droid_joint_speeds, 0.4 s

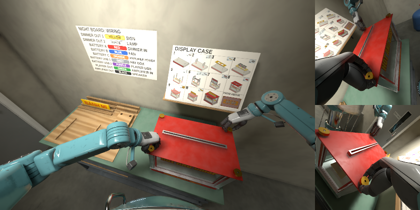R joints 40 54 -37 70 98 -85 -86, 432 -380 293, 0 -1 -100, 5 100 -1, 22, tips 14 25 124, 21 64 125, 4 61 125. L joints 37 33 -66 124 36 -70 20, 325 28 295, 0 0 -100, -55 83 0, 22, tips 16 -27 124, 21 -64 126, 4 -64 125. Torso joints 564. Base. Head 0 45. Camera 96 1 805, 71 0 -70, 0 -100 0

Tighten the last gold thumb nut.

[-0.68, 0.58, 0.08, 1.02, -0.50, 1.45, 2.23, 0.92, 0.003, 0.004, -0.002, 0.001, -0.003, -0.001, 0.000, 0.000, 0.000, 0.56, -0.08, -0.26, -0.67, 1.70, 0.12, -2.32, 0.92, -0.001, -0.006, 0.000, 0.000, 0.003, -0.002, 0.001, 0.003, 0.000, 0.001, 0.000, 0.000, 0.000, 0.00, 0.00]
